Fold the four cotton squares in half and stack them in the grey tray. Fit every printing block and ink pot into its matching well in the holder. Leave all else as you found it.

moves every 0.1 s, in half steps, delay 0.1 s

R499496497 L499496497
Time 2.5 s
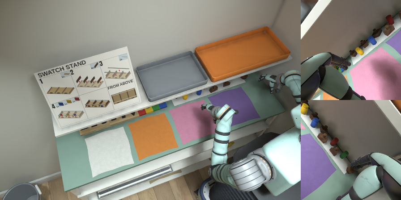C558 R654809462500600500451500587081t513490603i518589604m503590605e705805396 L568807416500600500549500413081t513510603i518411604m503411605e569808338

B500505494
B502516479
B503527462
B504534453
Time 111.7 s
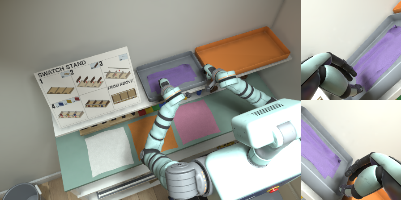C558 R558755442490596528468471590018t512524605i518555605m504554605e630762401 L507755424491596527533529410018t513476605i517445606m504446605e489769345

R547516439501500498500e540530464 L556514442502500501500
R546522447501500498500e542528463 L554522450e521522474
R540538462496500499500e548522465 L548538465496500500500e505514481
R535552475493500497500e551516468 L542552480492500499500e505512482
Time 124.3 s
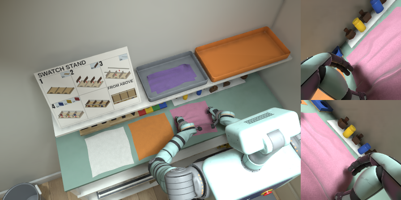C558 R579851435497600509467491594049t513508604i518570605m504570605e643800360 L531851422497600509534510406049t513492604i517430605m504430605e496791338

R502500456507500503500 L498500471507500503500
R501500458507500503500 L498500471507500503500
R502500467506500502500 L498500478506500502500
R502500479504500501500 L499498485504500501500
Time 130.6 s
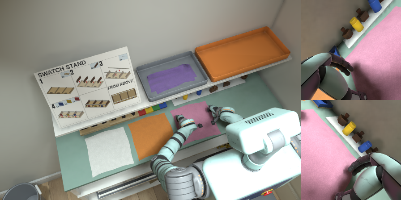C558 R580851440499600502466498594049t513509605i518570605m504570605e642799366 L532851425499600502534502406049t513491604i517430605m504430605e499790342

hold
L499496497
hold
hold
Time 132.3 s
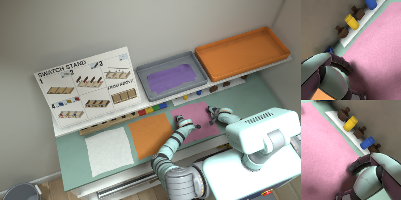C558 R580856440499600502470498595049t513509605i518570605m504570605e639799366 L532857426500600501529501404049t513491604i517430605m504430605e499789344

R501508498 L499510497
R499504497 L498506499
R501506498
R500506500 L499508497
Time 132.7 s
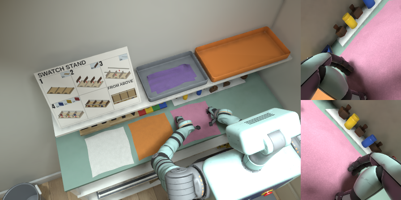C558 R580858440499600501471498596048t512509604i518570605m504570605e638799366 L532858426500600501529501404049t513492604i517430605m503430605e499789345

hold
Lm500500501
Rt501500500 Lt499500501
Rt501503500i500497500m500497500 Lt499497501i500504501m500503501
Rt501505500i500495500m500495500 L498508499t500495500i500506500m500505500
Ri500495500
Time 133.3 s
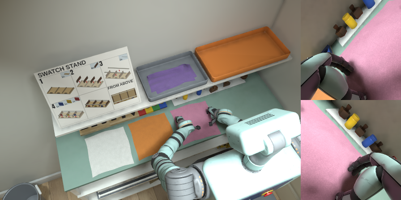C558 R580858440499600501471499596048t512509604i518570605m503570605e638799366 L532858426500600501529501404048t513491605i517430605m503430605e500789345

Ri500495500m500495500 Lt500496500i500504500m500505500
Rt501505500i500497500m500496500 Lt500499500i501500500m501500500
Lt500495500i500502500m500502500
Rt501503500m500499500 Lt500492500i500504500m500503500
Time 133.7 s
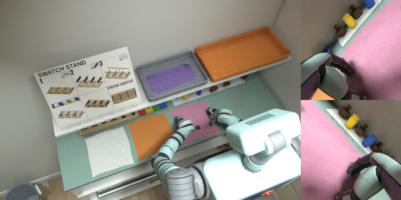C558 R580858440499600501471499596043t512510604i518563605m503566605e638799366 L532858426500600501529501404046t513492604i518436605m503430605e500789345

Rt501507500i500497500m500498500
Rt501508500i500496500
Rm500497500 Lt500491499i500502499m500504499
Rt501509499i500497499 L498508499
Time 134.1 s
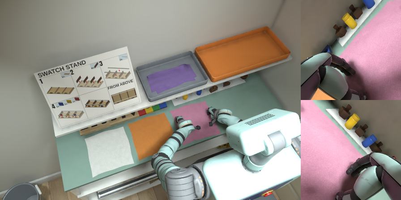C558 R580858440499600501471499596040t512510604i518560605m503566605e638799366 L532858426500600501529501404043t513491605i517439605m503430605e500789345

Rm500496499 Lm501505500
Rt501509499 Li500501500
Ri500499500
Lt500492500m500502500
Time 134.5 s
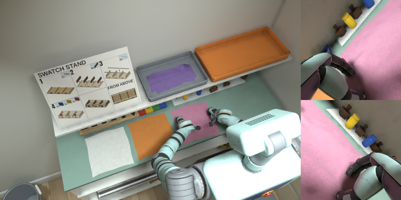C558 R580858439499600501471499596036t512512604i518558604m504562605e638799366 L532858425500600501529501404039t513489604i517441604m503434605e500789345

Rt501501501i500501501m500499501 Lt501488499i500503500m500503500
Ri500500501m500497501 Lt501477496i500509498m500507499
Rm500496501 Lt503466491i500516495m500511498
Rt501514498i500494499m500498499 Lt503466489i500517494m500513497
Rt503528494i499486496m500494498 Lt503476490i499514495m500513497
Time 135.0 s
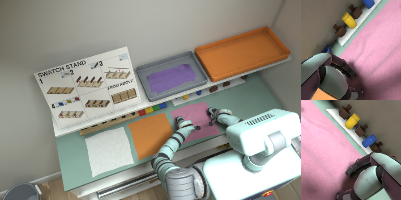C558 R580858440499600501471499596036t512510605i518558605m504560605e638799366 L532858425500600501529501404018t513474602i517449603m504437604e500789345

Rt504539487i499480492m500491496 Lt501488495i499510497m500510498
Rt504538488m500491497 Lt501492497i499508498m500505500
Rt503521492i500490497m500492498 Lt501497500i500506500m500501502
Rt501509497i500494499m500497500 Lt500500501i501504500m500499502
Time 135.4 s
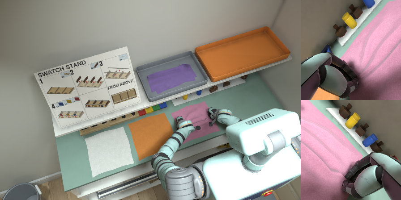C558 R580859440499600501471499596002t514533600i517545601m503552602e638799366 L532859426500600501529501404000t514464600i517453602m503450602e500789345

Rt500503500i500496500m500499501 Lt500502502i501502501
Rt500501501i500498501m500500502 Lt500503502
Rt500498502i500499501 Lt500504502i500501501m500499501
Rt500497502 Li500500501
Rm500500501 Lt499504501i500499501
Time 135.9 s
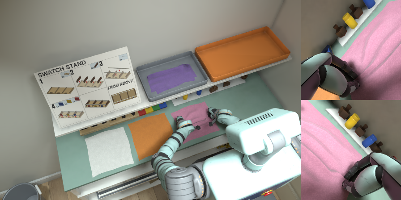C558 R580859440499600502471498596001t513533602i517545603m503549604e638799366 L532859426500600501529501404004t513468603i518454604m503449604e500789345

Rt500497501i501501501
Rt500496501m500501501
R501502498 Lt500503501i500498501m500499501
R501500498t499494501i500504501m500504501
R501496498t499490502i500511502m500509502 Lt500504501
R501492498t499487502i500515501m500512501
R501490498t500488502i500514501m500511501
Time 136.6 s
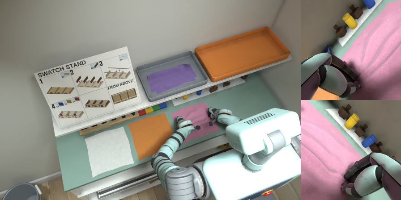C558 R580858440499600502471498596013t513526604i518550605m504553605e638799366 L532858426500600501529501404005t513470603i517454604m503449604e500789345

Rt500493500
R498494499t500497500m500502500
Ri500501500
hold
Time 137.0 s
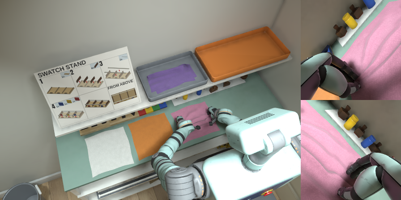C558 R580857440499600502471498596031t513518604i518561606m504561605e639799366 L532858426500600501529501404005t513470603i517455604m503449604e500789345

R501498498
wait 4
R500498500
hold
hold
R500496500498500499500
R499496502496500499500
R499496504493500497500
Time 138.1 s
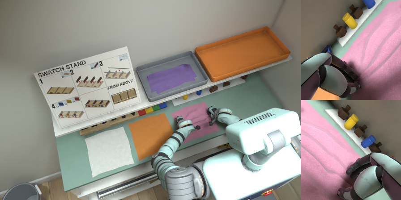C558 R580857440499600501471499596031t513517605i518561605m504561605e638799366 L532858426500600501529501404005t513470603i517455604m503449604e500789345

R499494504489500496500
R496492505487500495500
R496492505486500497500
R499498502490500498500
